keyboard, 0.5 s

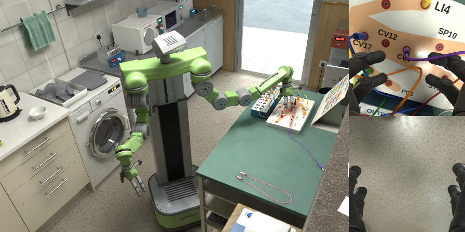R -349 1293 1197, 2 100 3, 71 0 -71, 126, tips 18 -74 147, 18 74 147, -18 74 147, -18 -74 147. L 671 1219 1768, 20 98 -5, -28 1 -96, 55, tips 18 35 135, 18 -36 136, -18 -37 136, -18 36 136. Base. Camera 2111, -5 57 82, 100 9 0

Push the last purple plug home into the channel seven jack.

L> r14 z24 thumb 0 9 6 index 0 -8 4 middle 0 -8 4 ring 0 8 4
